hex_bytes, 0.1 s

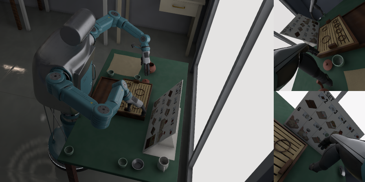R 83 1159 973, 0 100 0, 97 0 -25, 69, tips 15 5 124, 21 88 125, 4 89 125. L 146 1171 1403, 0 100 1, -28 -1 96, 96, tips 15 12 123, 21 -106 124, 4 -106 125. Base. Camera 1280, 6 71 70, 100 -8 0

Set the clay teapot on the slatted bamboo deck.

8008008008008008004858008008008008008008008008007BA8328017FD806678000800800800800800800800800800800800800
